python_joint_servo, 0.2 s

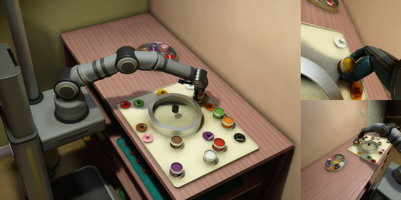R joints 25 57 2 57 38 52 -79, 628 -151 36, 0 0 -100, 83 56 0, 47, tips 13 9 105, 18 70 105, 3 69 105. Torso joints 525. Base. Camera -244 -1098 1141, 40 62 -67, 86 -50 5
arm.servo_j([0.442, 0.996, 0.037, 0.994, 0.667, 0.899, -1.377])
arm.gripper.move(0.047)
arm.move_thumb(0.013, 0.009, 0.105)
arm.move_index(0.018, 0.070, 0.105)
arm.move_middle(0.003, 0.069, 0.105)
torso.move(0.525)
base.move(0.000, 0.000, 0.000)

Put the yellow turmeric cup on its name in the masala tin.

arm.gripper.move(0.023)
arm.move_thumb(0.015, 0.032, 0.100)
arm.move_index(0.017, 0.054, 0.103)
arm.move_middle(0.003, 0.063, 0.104)
